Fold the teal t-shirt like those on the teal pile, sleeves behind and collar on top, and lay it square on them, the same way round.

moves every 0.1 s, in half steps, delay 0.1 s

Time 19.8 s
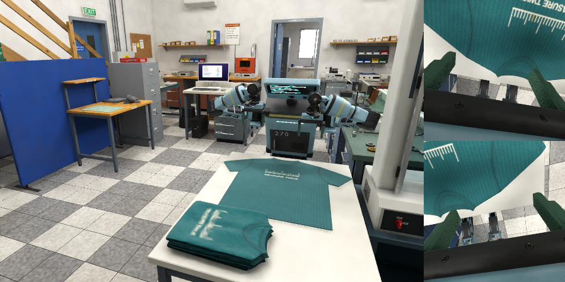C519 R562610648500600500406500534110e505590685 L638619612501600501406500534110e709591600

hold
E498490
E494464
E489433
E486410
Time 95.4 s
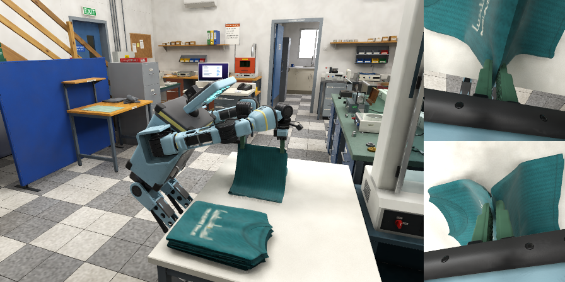C519 R590627576505600498467500406007e517591553 L540627594500600500466500406008e560588667

hold
hold
hold
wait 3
R500494500 L500494500
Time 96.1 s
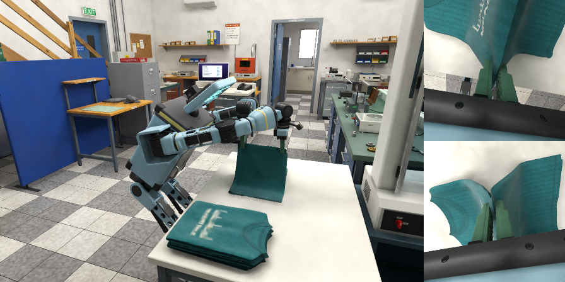C519 R590627576505600498467500406007e516591553 L540627594500600500466500406008e560588667

R500480500e498482507 L500482500e498482501
R498470501e495472510 L500472500e496470501
R498474501e497472510 L500474500e496470501
R500492500
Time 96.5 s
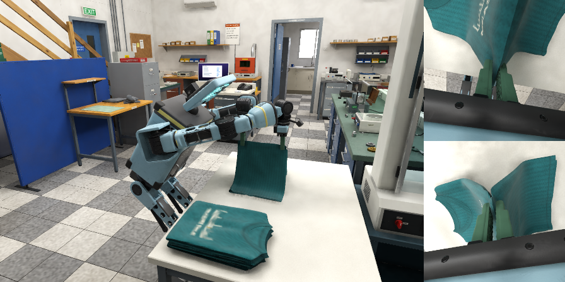C519 R590622576505600498466500406007e516587554 L540623594500600500466500406008e559584667

R502498499
L500502500
hold
hold
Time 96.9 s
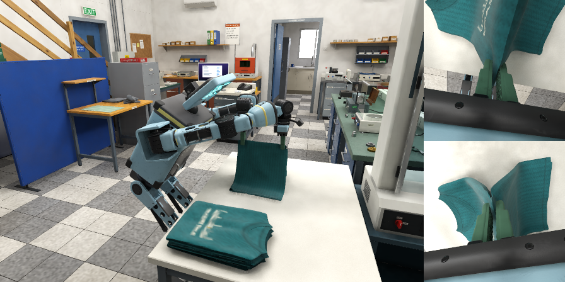C519 R590622576505600498467500406007e516586555 L541622594500600500466500406008e559583667

hold
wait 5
R494496496501502502500 L496496500500504500500
R486490490501506502500 L489490498500506500500
R479486484500508500500 L484486497500508500500
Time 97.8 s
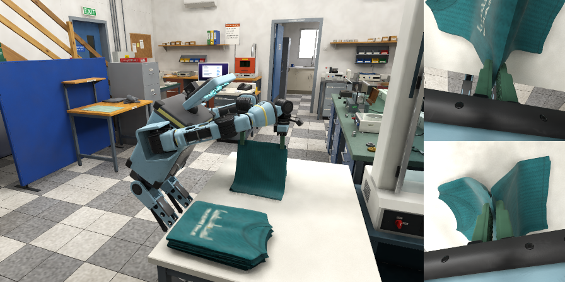C519 R589621576504600498465499406007e516586554 L540622594500600500465500406008e559583667

R475484479500510500500 L482484496500510500500
R473484480503512501500 L482484496500510500500
R474484482503510501500 L484484497500510500500e492476495
R477486483501508502500 L487486499500510500500e491472499
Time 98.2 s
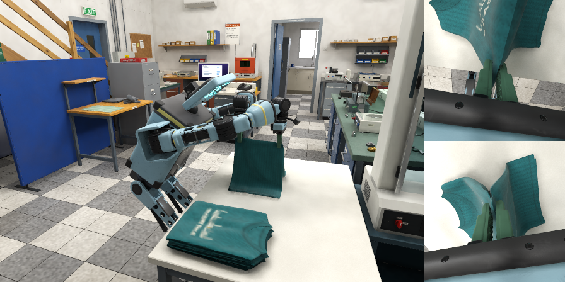C519 R584618571504600498458500409007e514585544 L536619593500600500459500409008e558581665

R482488487501508502500 L487488499500508500500e492476501
R491494493
L497498499
hold
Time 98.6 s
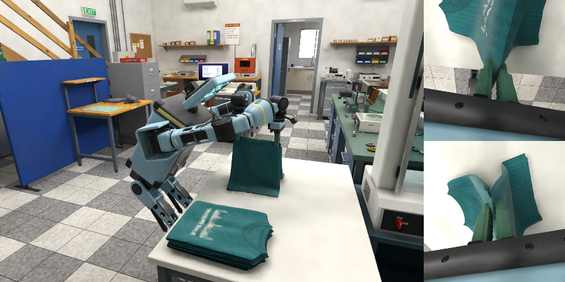C519 R581616569503600499455500411007e512584538 L534617593500600500455500411008e556576665

hold
hold
R500492500e501494502 L500492500e504504499
R500476500e498482505 L500478500e504504494
R500462500499500498500e496464506 L498464501e502494493
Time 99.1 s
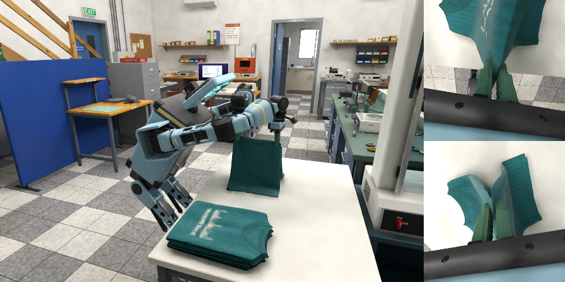C519 R581616569503600499455500411007e512584538 L534616593500600500455500411008e556577665

R498452501e495456508 L498454501e499484492
R498440501e493446515 L498442501499500498500e497474493
R499448503e493450515 L500448500e496472495
R501452502e494452513 L500454500e495470498
